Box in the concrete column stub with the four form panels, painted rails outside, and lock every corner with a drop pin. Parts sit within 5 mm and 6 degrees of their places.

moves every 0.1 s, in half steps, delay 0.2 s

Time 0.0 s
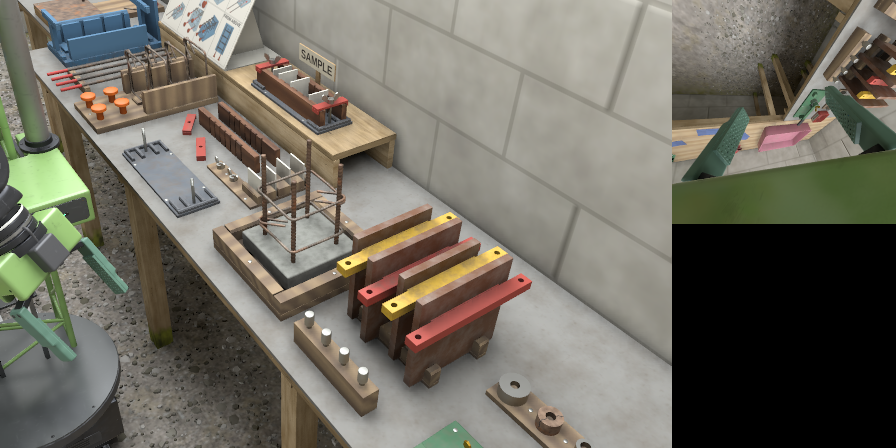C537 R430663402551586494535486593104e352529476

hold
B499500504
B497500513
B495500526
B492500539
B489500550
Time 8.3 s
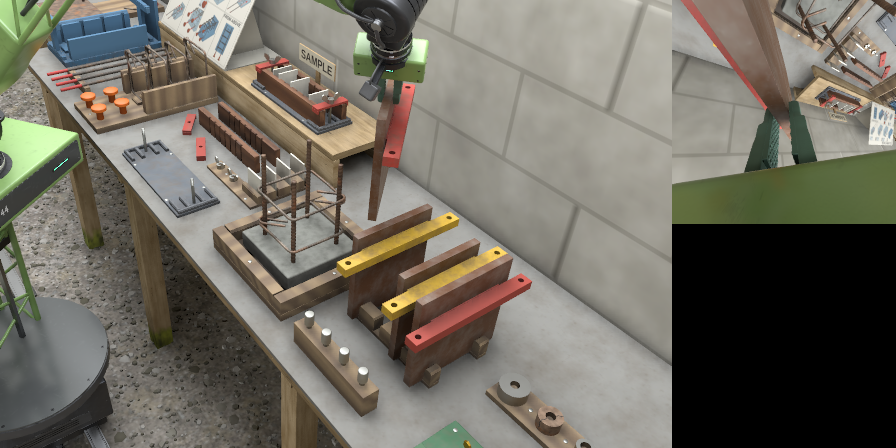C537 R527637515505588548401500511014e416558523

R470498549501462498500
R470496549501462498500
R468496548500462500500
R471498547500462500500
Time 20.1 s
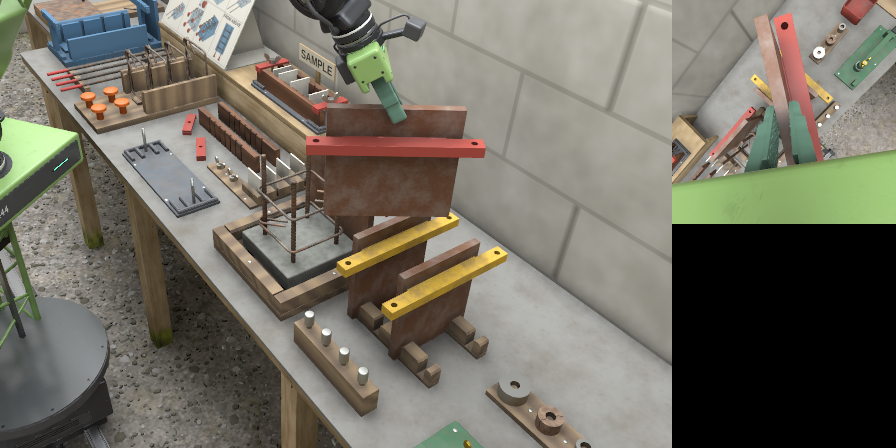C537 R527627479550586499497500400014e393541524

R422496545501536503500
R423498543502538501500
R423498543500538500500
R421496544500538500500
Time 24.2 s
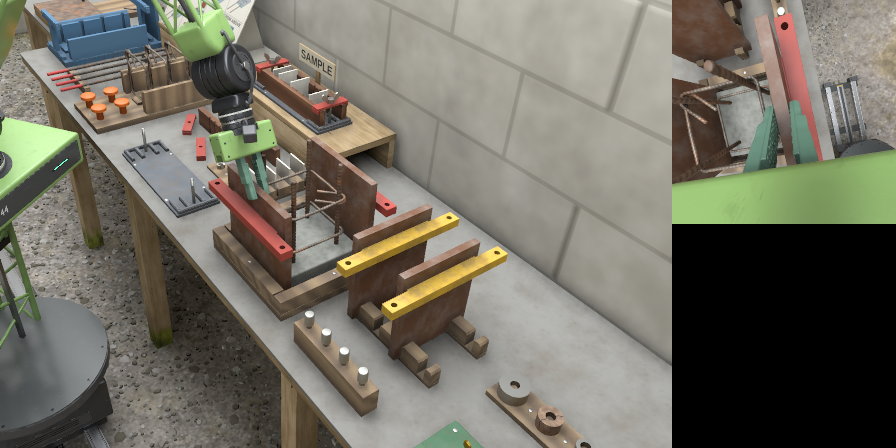C537 R473690507529587460420499440024e393538544

hold
hold
hold
hold
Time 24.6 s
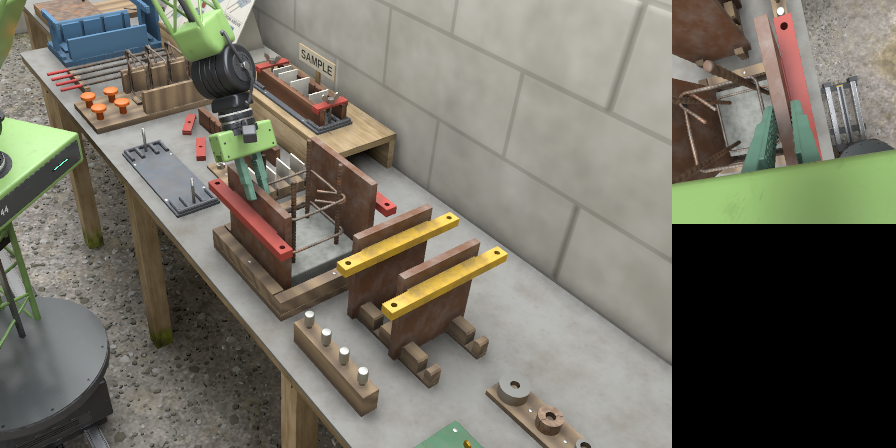C537 R473690507529587460420499440019e393538544

R502498501
R502494501
R500480500
R500462500
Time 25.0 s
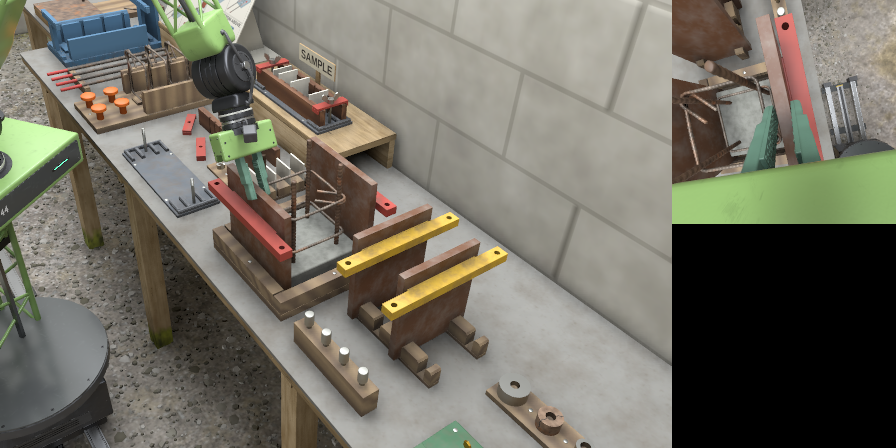C537 R473690507529587460420499440019e393537544

R500444500
R503434499500502500500
R509434493503508503500
R517438487507512505500
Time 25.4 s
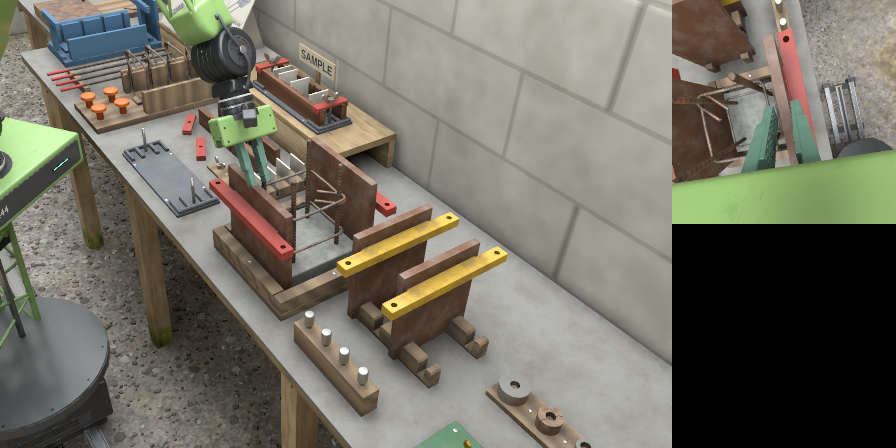C537 R473679507529587460420499441019e385533546

R528456482511518506517
R534480476514526507500
R546502472518530509500
R547506470518530509500
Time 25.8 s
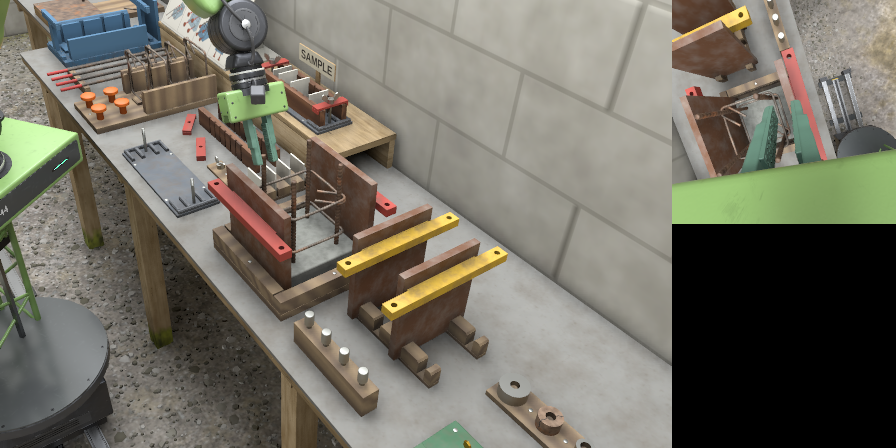C537 R478669504519591463412499452028e384532544

R546502472519530507500
R549502471520532505500
R549502471520532505500
R548502473520532503500
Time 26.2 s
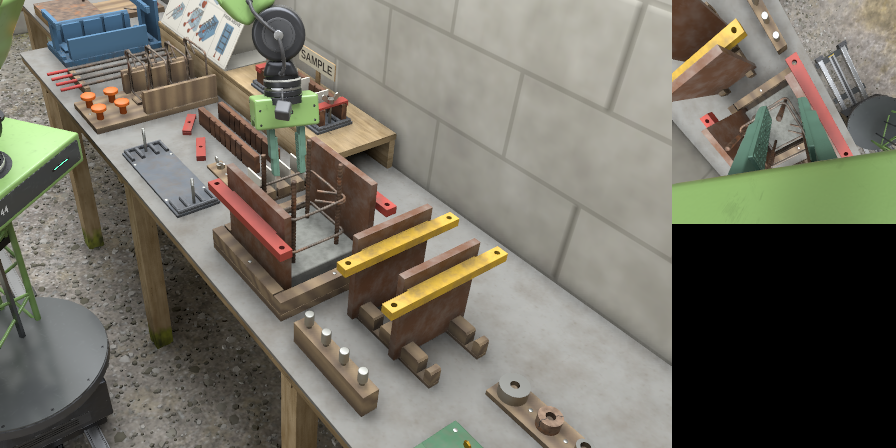C537 R489670498506596474403499474036e395540537

R550502473521530501500
R551502471519530500500
R551502471519532500500
R552500474520532499500
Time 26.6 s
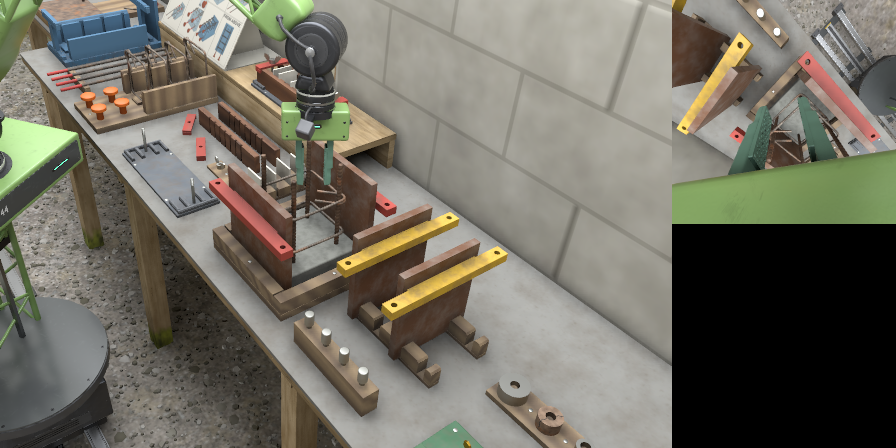C537 R500670491500599488400499497036e405548529

R552502472520530497500
R552502472521530495500
R554500473519532494500
R554500473520532492500
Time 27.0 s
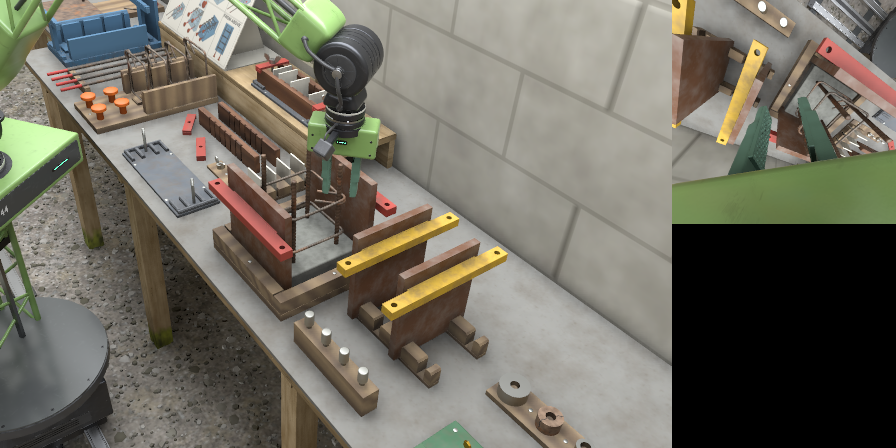C537 R512670486500600504402499521036e414557520

R556500473520530492500
R556500469518530492500
R557500472519530490500
R557498472517532487500
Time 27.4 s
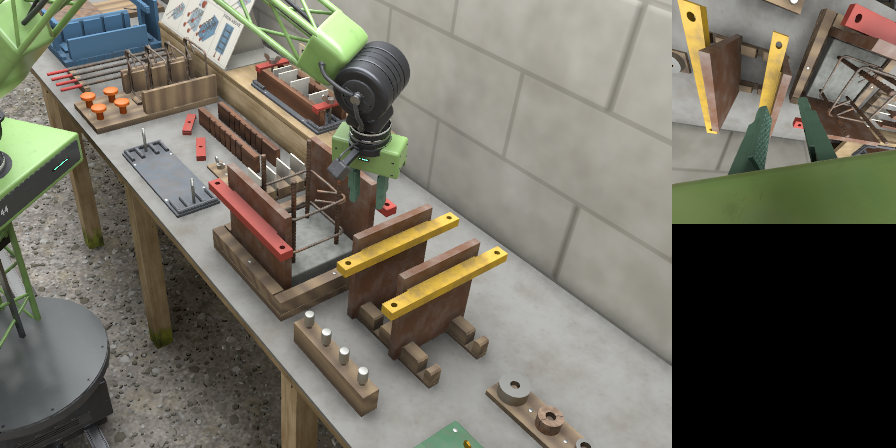C537 R524670480507598517410499543036e420565511

R558498468517532487500
R559498470515530486500
R560500468514532484500
R560500468514532484500
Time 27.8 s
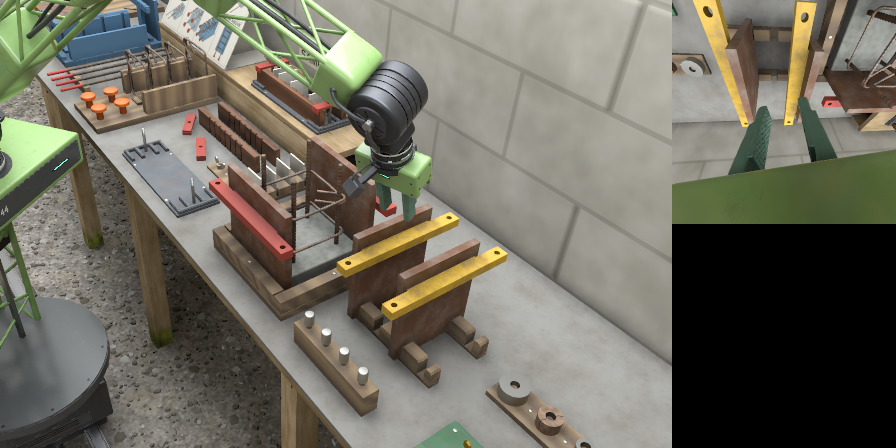C537 R537670474521594527423499563036e425573504

R553518470514528486500
R545548474509524486500
R530560481506516489500
R513552492
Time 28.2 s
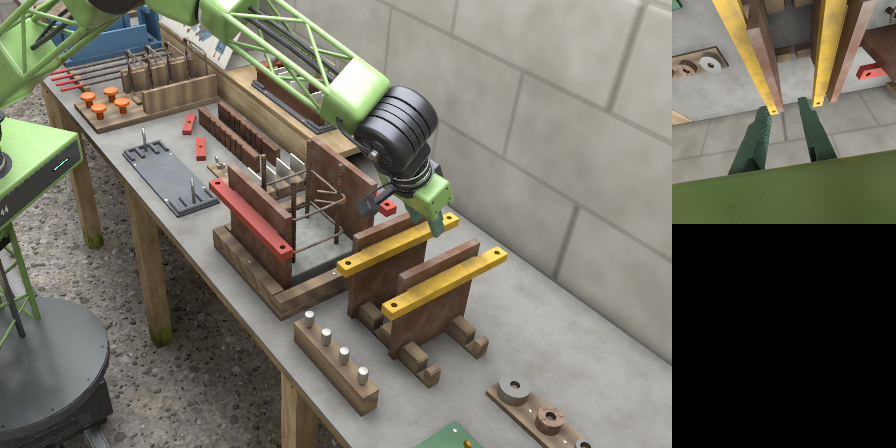C537 R549674467537588529438500578036e428580498

R503534499501502498500
hold
hold
hold
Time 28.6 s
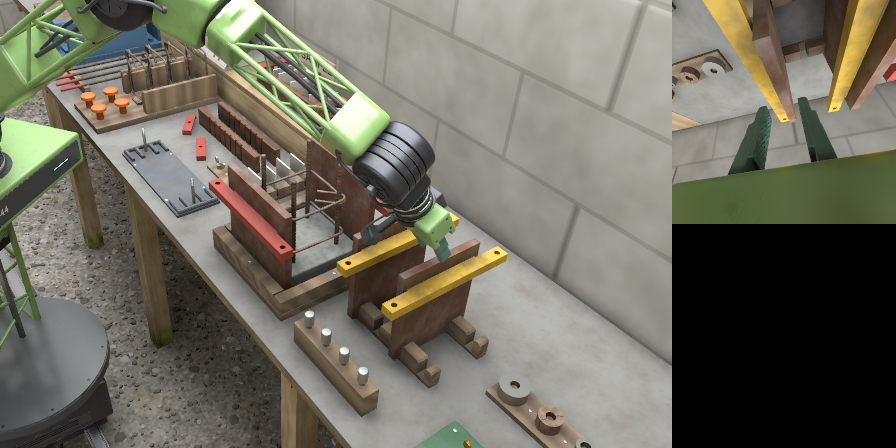C537 R550682466540587529440500580036e430583497

R507516505
R514530509
R519540511
R517538512
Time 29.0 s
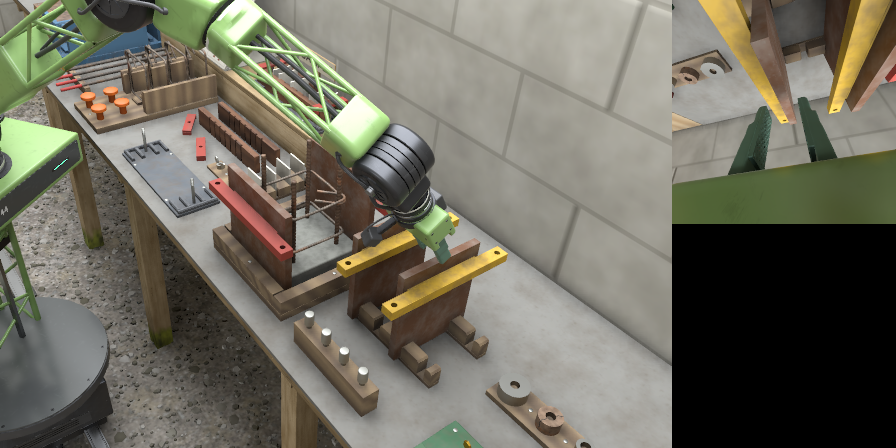C537 R552685467539587529440500580036e432585497

R515534512
R514528509
R507514505
hold
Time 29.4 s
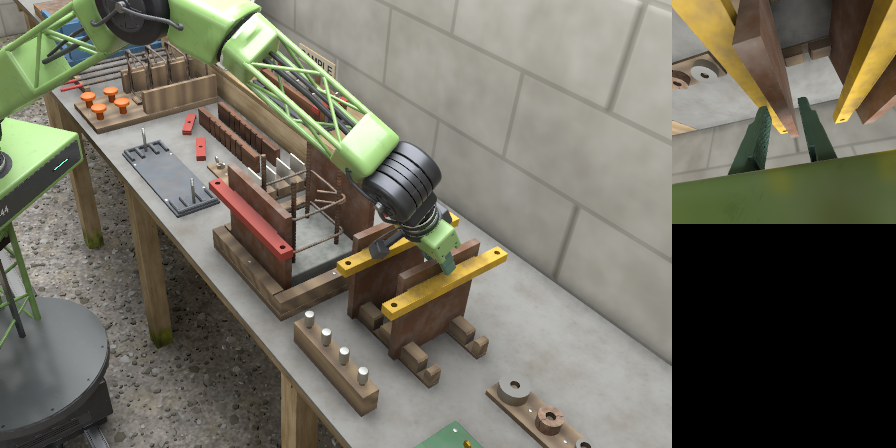C537 R555692470539587529440500580036e435590497

hold
R502500501499500502464
hold
hold
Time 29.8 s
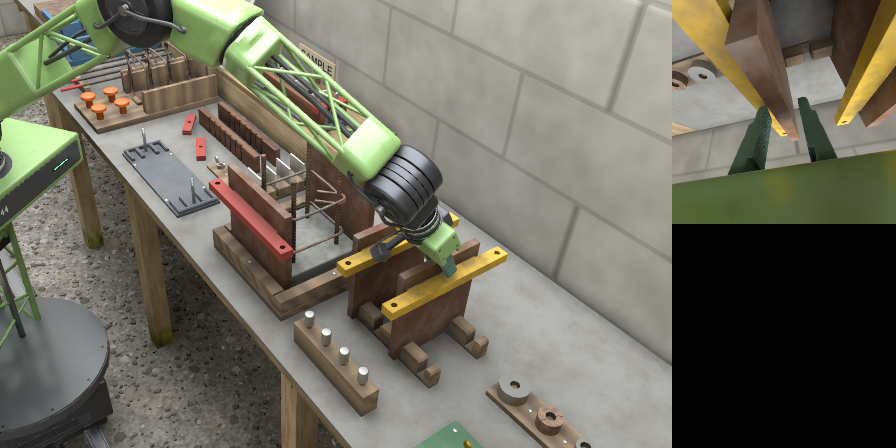C537 R555693470539587529440500580034e436590498

hold
hold
hold
hold
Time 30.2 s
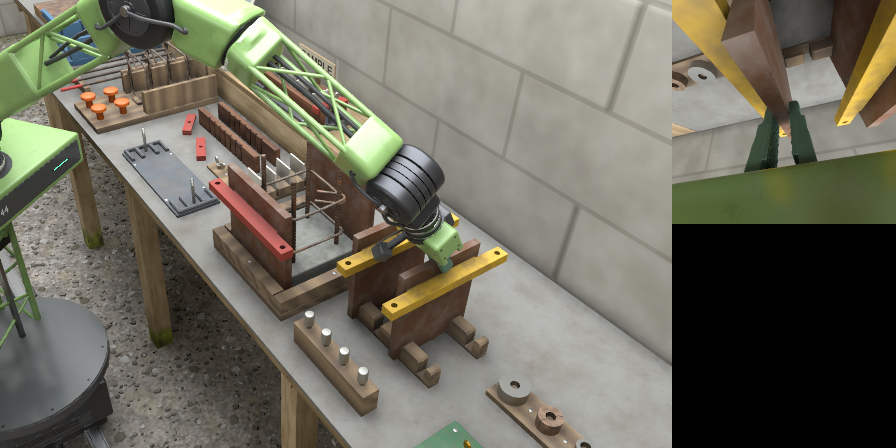C537 R555693470539588529440500580015e436590498

hold
R498480499
R498456499
R500428500
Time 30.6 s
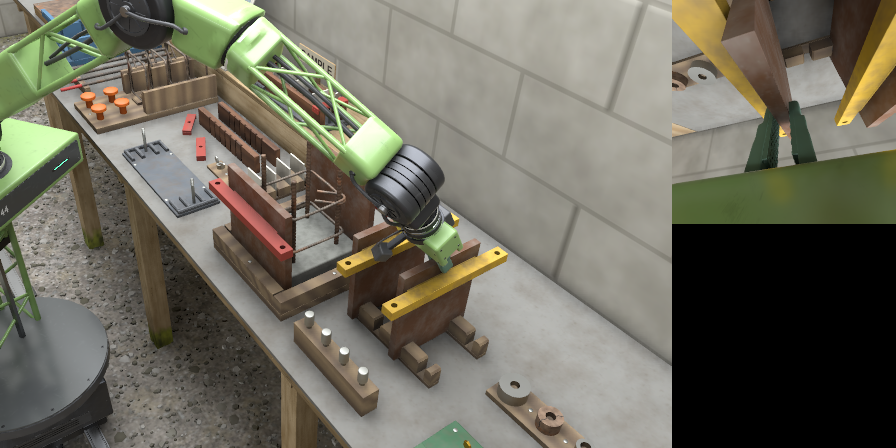C537 R555692470539588529440499580014e436590498

R500412500
R500400500501500498500
R498392499
R500392500
